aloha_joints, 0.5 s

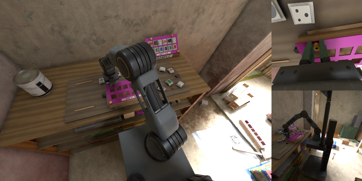R joints -19 35 96 0 49 19, 520 159 80, 0 -1 -100, 1 -100 1, 17. Torso joints 510. Base. Camera 9 145 677, 55 -17 -82, -30 -96 0
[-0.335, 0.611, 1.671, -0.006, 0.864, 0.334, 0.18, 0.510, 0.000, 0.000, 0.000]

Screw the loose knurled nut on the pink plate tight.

[-0.329, 0.612, 1.673, 0.015, 0.860, 1.442, 0.00, 0.510, 0.000, 0.000, 0.000]
